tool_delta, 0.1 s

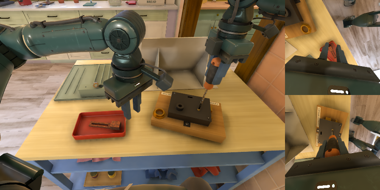R 213 235 345, -1 100 0, 14 0 -99, 33. L -29 288 254, 0 100 1, -69 1 -72, 25. Base. Head 19 42. Camera 460, 0 67 74, 100 0 0

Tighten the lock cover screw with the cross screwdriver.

R500502506499500554467 L500499500 B500500500 E499500
